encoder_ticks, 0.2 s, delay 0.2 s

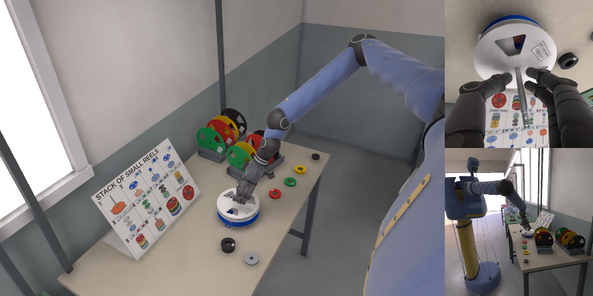R joints 91 58 -120 120 -35 -19 25, 692 -229 104, 34 33 -88, -45 88 16, 25, tips 0 -24 177, 15 23 178, -15 22 178. Torso joints 840. Base. Camera 208 611 1040, 45 -68 -58, -85 -52 -4
3079,2704,687,3408,1649,1833,2336,25,0,-24,177,15,23,178,-15,22,178,840,0,0,2048

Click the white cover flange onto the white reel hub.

3061,2688,684,3387,1668,1828,2325,25,0,-24,177,15,22,179,-15,23,178,840,0,0,2048
